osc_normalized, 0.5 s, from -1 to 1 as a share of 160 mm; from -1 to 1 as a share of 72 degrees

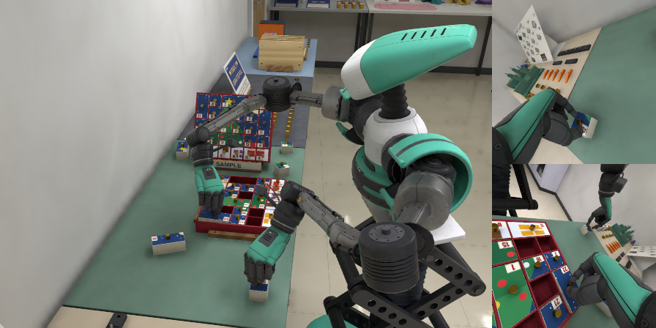R 523 -95 61, 5 2 -100, -32 95 0, 0, tips 15 36 125, 16 59 126, 7 44 68, -10 41 61, -22 40 55. L 424 200 57, 0 0 -100, -80 -60 0, 10, tips 15 -29 125, 15 -64 126, 6 -43 74, -9 -40 66, -21 -39 59. Base. Camera 533 1078 826, -8 -88 -46, -100 9 0

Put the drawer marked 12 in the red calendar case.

[0.009, 0.007, -0.047, -0.019, 0.024, 0.000, 1.00, 0.000, 0.000, 0.000, 0.000, 0.000, 0.000, 0.000, 0.000, 0.000, 0.000, 0.000, 0.000, 0.000, 0.000, 0.000, 0.002, 0.000, -0.036, 0.000, 0.000, 0.000, 0.80, 0.000, 0.000, 0.000, 0.000, 0.000, 0.000, 0.000, 0.000, 0.000, 0.000, 0.000, 0.000, 0.000, 0.000, 0.000, 0.000, 0.000, 0.000]
